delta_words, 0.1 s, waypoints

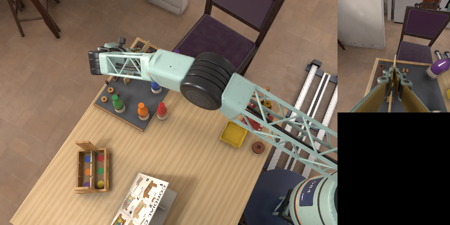R -146 1176 719, 32 75 58, 86 2 -50, 4. Base. Camera 1276, 0 94 33, 100 0 0

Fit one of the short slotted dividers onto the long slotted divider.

R up 50 tipnear 4 cw 9 tipleft 10 close 4 B500500500
